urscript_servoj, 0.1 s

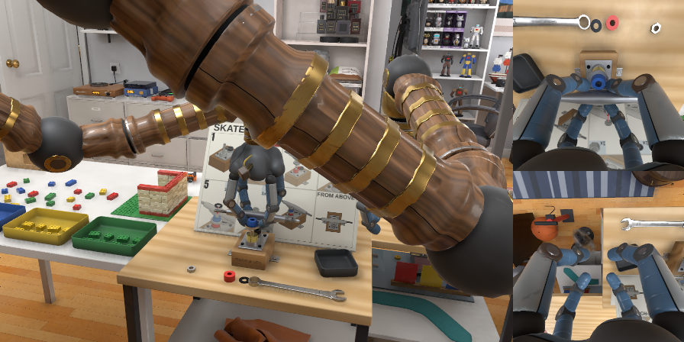R joints 85 53 -80 108 57 -108 -31, 554 -502 161, 0 0 -100, 69 72 0, 50, tips 0 -35 179, 35 0 178, 0 35 178, -35 0 178. L joints -17 47 -46 72 32 -107 19, 618 -211 102, 0 0 -100, -73 68 0, 40, tips 0 30 179, 31 0 178, 0 -30 179, -29 0 179. Torso joints 407. Base. Camera -274 -456 543, 91 25 -34, 27 -96 2
servoj([1.4784, 0.9254, -1.4003, 1.8900, 0.9982, -1.8820, -0.5443]) # right
rq_move(190) # right
set_thumb([0.000, -0.035, 0.179]) # right
set_index([0.035, 0.000, 0.178]) # right
set_middle([0.000, 0.035, 0.178]) # right
set_ring([-0.035, 0.000, 0.178]) # right
servoj([-0.2968, 0.8217, -0.8040, 1.2510, 0.5627, -1.8634, 0.3275]) # left
rq_move(202) # left
set_thumb([0.000, 0.030, 0.179]) # left
set_index([0.031, 0.000, 0.178]) # left
set_middle([0.000, -0.030, 0.179]) # left
set_ring([-0.029, 0.000, 0.179]) # left
set_torso([0.407])
set_base([0.000, 0.000, 0.0000])

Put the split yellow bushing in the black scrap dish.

servoj([1.4609, 0.9740, -1.4645, 1.9255, 1.0478, -1.8370, -0.4482]) # right
set_index([0.035, 0.000, 0.179]) # right
set_middle([0.000, 0.035, 0.179]) # right
set_ring([-0.035, 0.000, 0.179]) # right
servoj([-0.2821, 0.8314, -0.7954, 1.2958, 0.5745, -1.9136, 0.3338]) # left
rq_move(222) # left
set_thumb([0.000, 0.020, 0.174]) # left
set_index([0.017, 0.000, 0.172]) # left
set_middle([0.000, -0.013, 0.171]) # left
set_ring([-0.014, 0.000, 0.172]) # left
